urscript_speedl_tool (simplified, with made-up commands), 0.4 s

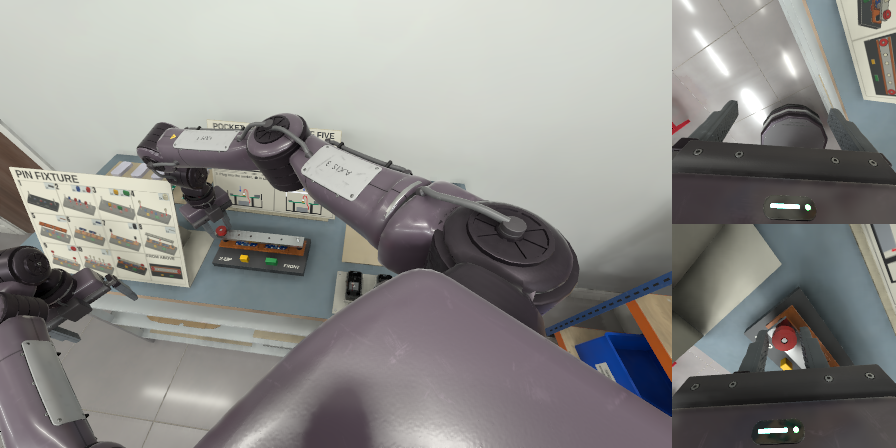R -328 588 441, 0 100 0, 65 0 76, 38. L -512 575 192, 0 100 0, 65 0 76, 110. Base. Head -49 52. Camera 681, 0 79 62, 100 0 0

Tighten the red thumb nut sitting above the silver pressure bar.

right: speedl(in_tool([-0.003, 0.001, 0.001, 0.00, 0.00, -1.77]), a=5)
right: rq_move(167)
left: speedl(in_tool([0.000, 0.000, 0.000, 0.00, 0.00, 0.00]), a=5)
left: rq_move(0)
set_base([0.000, 0.000, 0.000])
set_head([0.00, 0.00])
